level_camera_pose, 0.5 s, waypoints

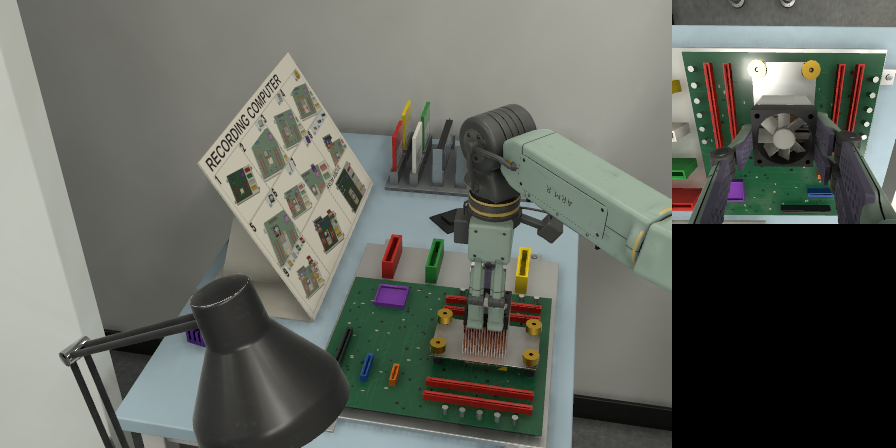R 167 700 881, 0 100 0, -25 0 -97, 57. Base. Camera 809, -3 54 84, 100 5 0
R542675470500600500475500403057 B500500500

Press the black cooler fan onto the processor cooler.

R542679470501600500473500404046
